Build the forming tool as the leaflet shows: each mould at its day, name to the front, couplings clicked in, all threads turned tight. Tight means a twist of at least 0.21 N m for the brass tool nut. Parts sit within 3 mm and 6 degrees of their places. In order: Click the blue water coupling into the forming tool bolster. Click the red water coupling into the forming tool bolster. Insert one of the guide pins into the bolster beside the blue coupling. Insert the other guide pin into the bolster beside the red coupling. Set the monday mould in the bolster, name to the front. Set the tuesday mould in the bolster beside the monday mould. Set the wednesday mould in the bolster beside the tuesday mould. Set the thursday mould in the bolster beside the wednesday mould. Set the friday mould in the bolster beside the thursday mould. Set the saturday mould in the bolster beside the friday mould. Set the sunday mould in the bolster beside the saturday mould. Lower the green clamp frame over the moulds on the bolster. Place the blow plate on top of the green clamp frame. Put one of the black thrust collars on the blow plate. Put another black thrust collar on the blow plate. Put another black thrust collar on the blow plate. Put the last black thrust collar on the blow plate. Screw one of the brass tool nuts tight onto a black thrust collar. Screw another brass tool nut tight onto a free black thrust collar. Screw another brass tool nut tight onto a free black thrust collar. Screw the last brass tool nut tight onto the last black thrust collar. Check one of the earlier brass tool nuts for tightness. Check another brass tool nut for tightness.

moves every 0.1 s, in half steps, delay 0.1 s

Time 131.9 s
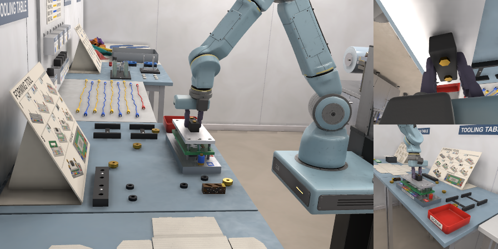C516 R514597581496599514402499481028e570487589

R501510498
R499514497
R499514497
R499512497
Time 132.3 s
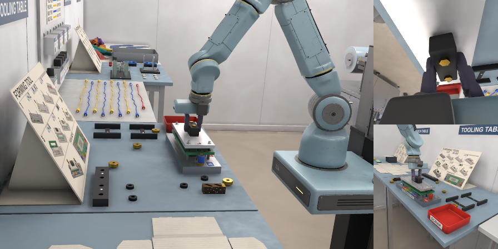C516 R514600581496599514402499481028e567488589

R499512497
R499510497
hold
hold
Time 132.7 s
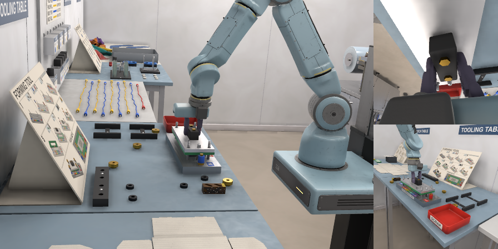C516 R514602581496599513402499481028e565489589

hold
R500496500500500500500
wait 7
R500500500500500500514
hold
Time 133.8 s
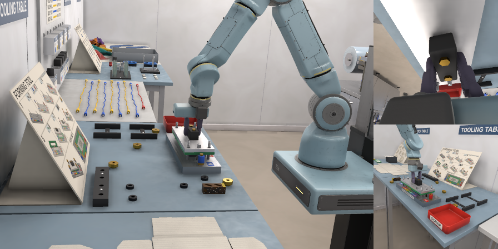C516 R514602581497599513402499481028e565489589

hold
hold
R500498500
R503488499
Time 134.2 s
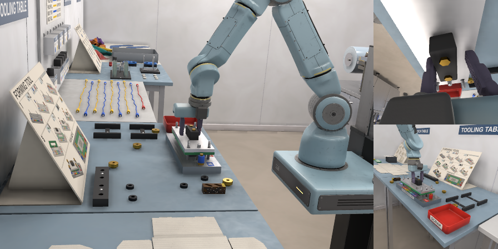C516 R514602581497599513402499481042e565489589

R504474498
R505458493500502500500
R503450485500504500500
R507460461497510501500
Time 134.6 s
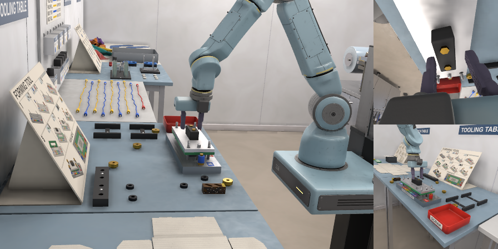C516 R515594579497599513402499482042e571486589

R512480433494516498500
R514498413492520497500
R517512405491522499500
R518522400493522500500
